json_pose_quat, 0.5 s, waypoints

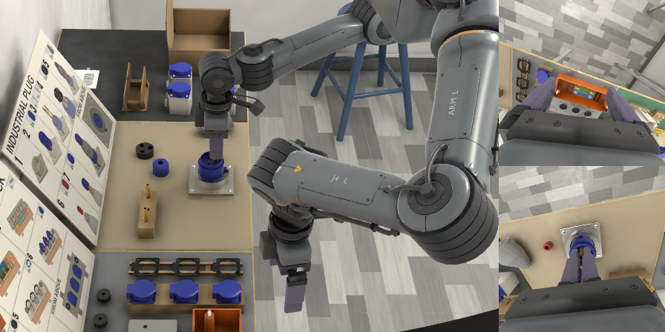R 317 -200 92, 0 0 -100, 18 98 0, 10. L 290 290 212, 0 0 -100, 0 100 0, 94. Base. Camera 573 1152 1271, -18 -73 -66, -98 21 3
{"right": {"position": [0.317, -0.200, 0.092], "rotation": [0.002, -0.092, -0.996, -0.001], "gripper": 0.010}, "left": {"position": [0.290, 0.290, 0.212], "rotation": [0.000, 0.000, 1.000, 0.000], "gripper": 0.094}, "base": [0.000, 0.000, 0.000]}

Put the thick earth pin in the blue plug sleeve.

{"right": {"position": [0.317, -0.199, 0.084], "rotation": [0.002, -0.095, -0.995, 0.001], "gripper": 0.025}, "left": {"position": [0.290, 0.290, 0.213]}}
